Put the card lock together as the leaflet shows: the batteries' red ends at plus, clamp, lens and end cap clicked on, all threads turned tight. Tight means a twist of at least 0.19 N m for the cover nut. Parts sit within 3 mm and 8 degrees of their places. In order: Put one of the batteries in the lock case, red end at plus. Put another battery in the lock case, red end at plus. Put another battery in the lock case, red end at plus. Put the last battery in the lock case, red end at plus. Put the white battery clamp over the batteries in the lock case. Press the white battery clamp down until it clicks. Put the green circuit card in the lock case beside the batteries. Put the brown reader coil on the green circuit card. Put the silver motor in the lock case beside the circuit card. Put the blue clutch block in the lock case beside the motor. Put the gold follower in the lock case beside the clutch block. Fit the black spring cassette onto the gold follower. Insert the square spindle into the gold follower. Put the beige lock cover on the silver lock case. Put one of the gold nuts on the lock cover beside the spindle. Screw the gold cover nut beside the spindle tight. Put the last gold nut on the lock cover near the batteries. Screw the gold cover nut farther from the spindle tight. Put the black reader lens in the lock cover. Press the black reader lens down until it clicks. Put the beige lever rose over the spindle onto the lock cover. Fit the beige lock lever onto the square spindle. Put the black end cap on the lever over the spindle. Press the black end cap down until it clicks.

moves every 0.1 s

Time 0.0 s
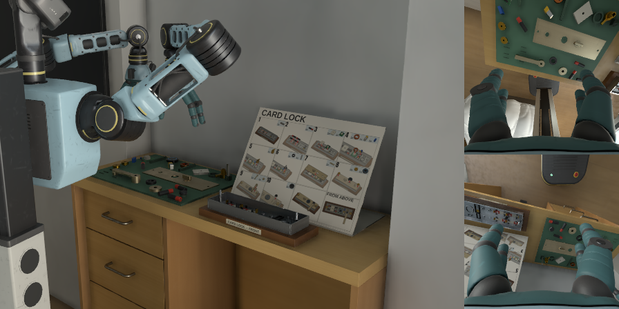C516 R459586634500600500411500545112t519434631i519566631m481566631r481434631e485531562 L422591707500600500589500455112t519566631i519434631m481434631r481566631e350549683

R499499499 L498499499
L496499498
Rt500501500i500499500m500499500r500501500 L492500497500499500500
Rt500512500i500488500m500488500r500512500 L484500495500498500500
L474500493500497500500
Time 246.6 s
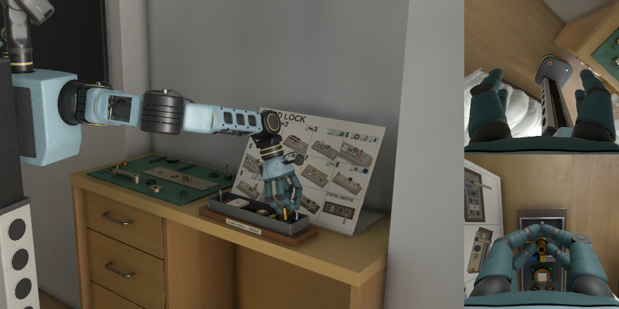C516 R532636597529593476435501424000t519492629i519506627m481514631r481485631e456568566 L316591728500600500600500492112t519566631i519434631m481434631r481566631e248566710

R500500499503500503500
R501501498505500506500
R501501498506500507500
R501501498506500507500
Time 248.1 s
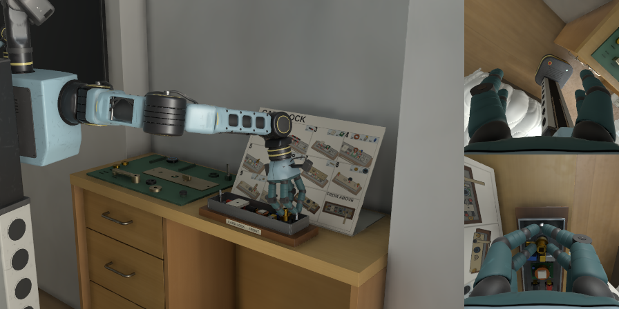C516 R533637596519597485434501425007t519487630i519510629m481515630r481484631e457569567 L316591728500600500600500492112t519566631i519434631m481434631r481566631e248566710

Rt500489502i500514503m500507500r500493500
Rm500507501
Rm500503501
Rr500499500
R499499500
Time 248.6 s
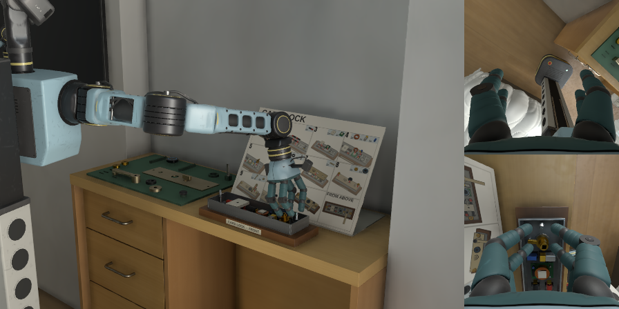C516 R533637596519597485434501425027t519479631i519521631m481522631r481478631e457569567 L316591728500600500600500492112t519566631i519434631m481434631r481566631e248566710

R498495500
R497491501
R496482502
R495476503
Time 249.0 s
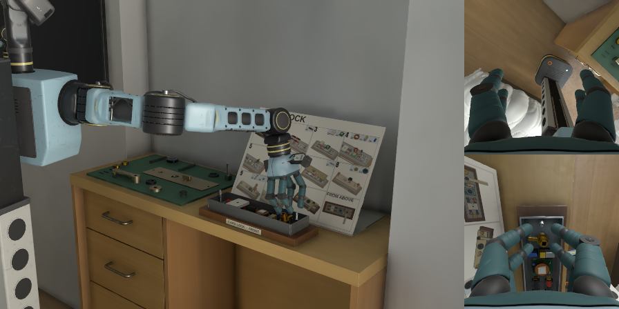C516 R532634597519597485434501425027t519479631i519522631m481522631r481478631e457569566 L316591728500600500600500492112t519566631i519434631m481434631r481566631e248566710

R495479503
R496486502e498501498
Re499503499
hold
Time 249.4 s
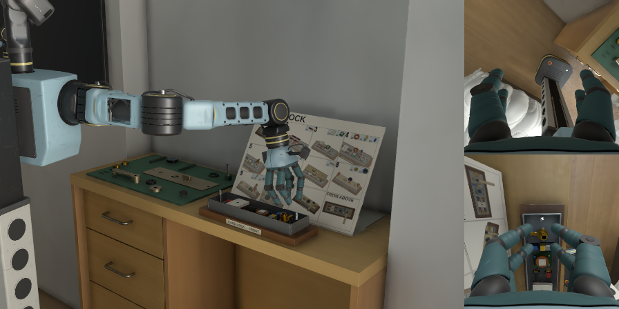C516 R531629598519597485434502425027t519479631i519522631m481522631r481478631e456569565 L316591728500600500600500492112t519566631i519434631m481434631r481566631e248566710

hold
hold
hold
R497501500505501503500i500499500m500499499r500501500
R494503501510502505500
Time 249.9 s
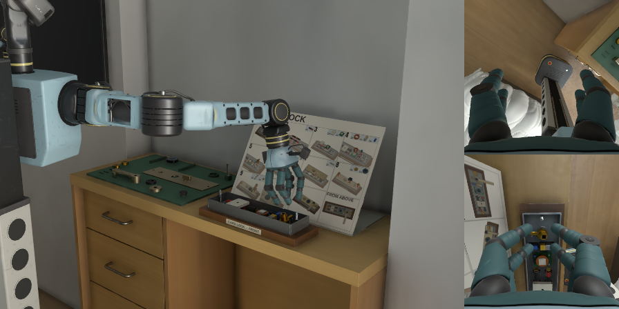C516 R531630598518598487434502425027t519479631i519521631m481521631r481478631e456569565 L316591728500600500600500492112t519566631i519434631m481434631r481566631e248566710

R492504502514502507500m500499500
R491505503516503507500
R491505502516503508500
R491505502516503508500
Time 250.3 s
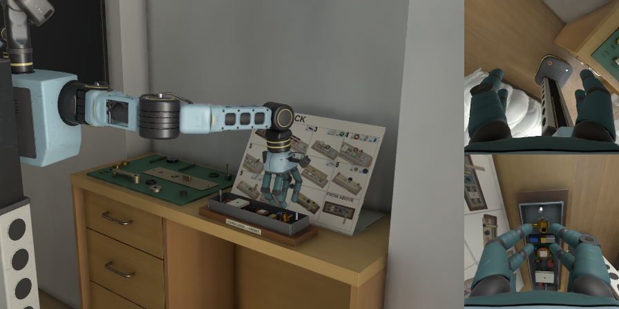C516 R528632599509600504431509428026t519479631i519521631m481521631r481479631e455570564 L316591728500600500600500492112t519566631i519434631m481434631r481566631e248566710

R491505502516503508500
R492506503515503507500
R494509503511502505500
R496512503
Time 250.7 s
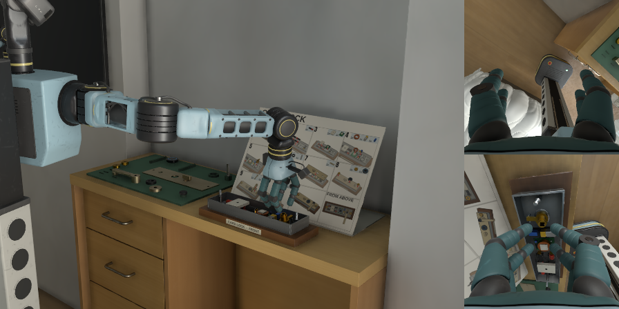C516 R526634600502598519428514432026t519479631i519521631m481521631r481479631e454572563 L316591728500600500600500492112t519566631i519434631m481434631r481566631e248566710

R498514503
R499514503
R499513502
R499510502
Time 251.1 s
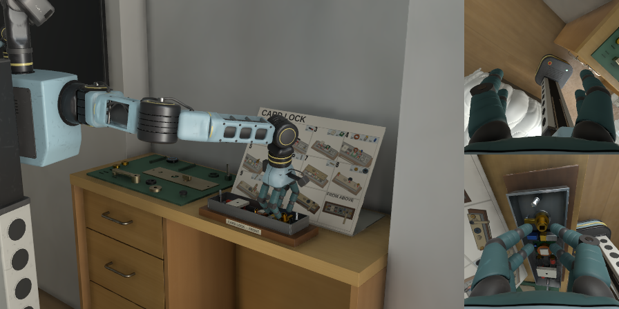C516 R526639601501598520428515432026t519479631i519521631m481521631r481479631e454573564 L316591728500600500600500492112t519566631i519434631m481434631r481566631e248566710

R499507501
R499504501
hold
hold
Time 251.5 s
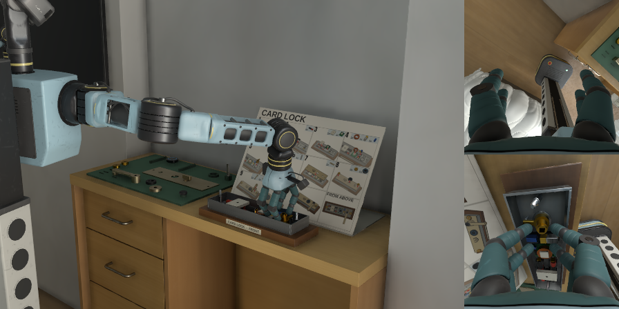C516 R526641602501598520428515432026t519479631i519521631m481521631r481479631e455573564 L316591728500600500600500492112t519566631i519434631m481434631r481566631e248566710

hold
Rt500505500i500496500m500494500r500504500
hold
Ri500496500r500504500
Rt500504500i500496500m500496500r500504500
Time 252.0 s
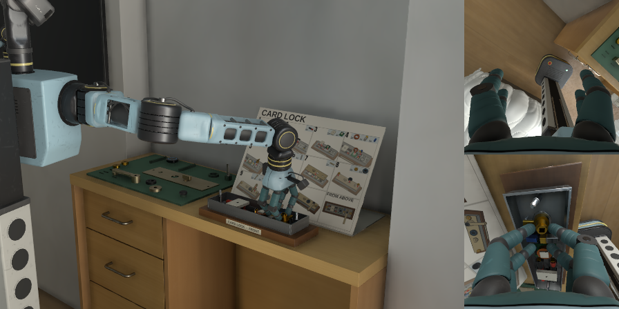C516 R526641602501598520428515432018t519483631i519517631m481516631r481482631e455573564 L316591728500600500600500492112t519566631i519434631m481434631r481566631e248566710

Rt500503500i500496500r500504500
Rt500502499i500497499m500496498r500502499
Rt500503498i500494498m500494497r500505498
hold
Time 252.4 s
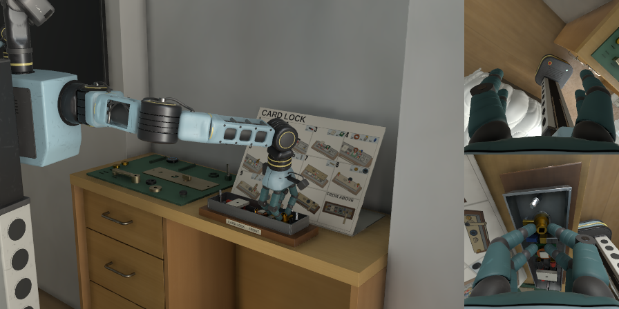C516 R526641602501598520428515432015t519485630i519516631m481511630r481486630e455573564 L316591728500600500600500492112t519566631i519434631m481434631r481566631e248566710

Rt500504499i500494498m500495499r500504499
Ri500494498
hold
hold
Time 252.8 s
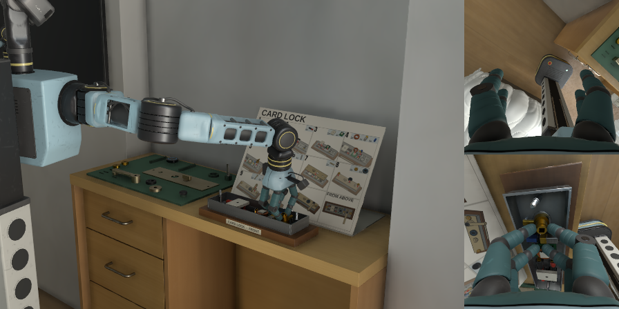C516 R526641602501598520428515432015t519485631i519516631m481507629r481489629e455573564 L316591728500600500600500492112t519566631i519434631m481434631r481566631e248566710

hold
R499499499500497500500e500504500 Le500499500
R499499498500493500500
R499499498499489501500
R499499498499487502500
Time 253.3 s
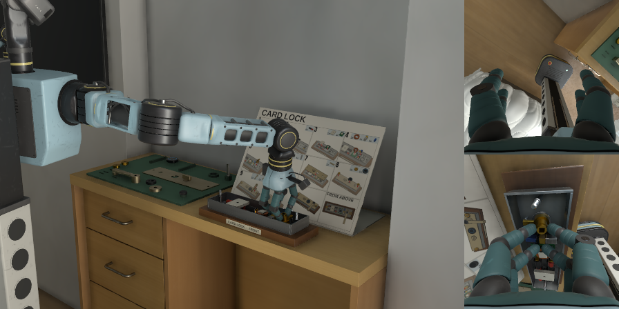C516 R526641601500598520432514428015t519485631i519516631m481507629r481490629e455574564 L316591728500600500600500492112t519566631i519434631m481434631r481566631e248566710

R499499499497489504500
R500499500496493505500
R501500501494496507500
R502500502493498508500
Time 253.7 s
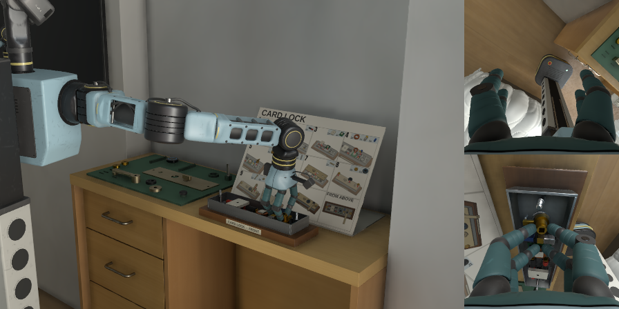C516 R526641601493599515439508421015t519485631i519516631m481507629r481490629e458573568 L316591728500600500600500492112t519566631i519434631m481434631r481566631e248566710

R502500503492499509500
R502500503492500508500
R501500502493500505500
hold
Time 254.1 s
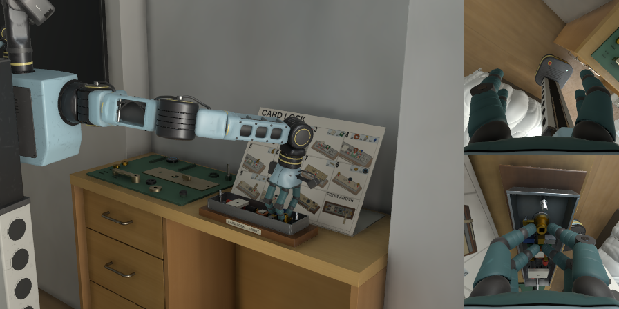C516 R526641602483598507440495420014t519485631i519516631m481507629r481490629e464573574 L316591728500600500600500492112t519566631i519434631m481434631r481566631e248566710

R499500500498500501500
hold
hold
hold
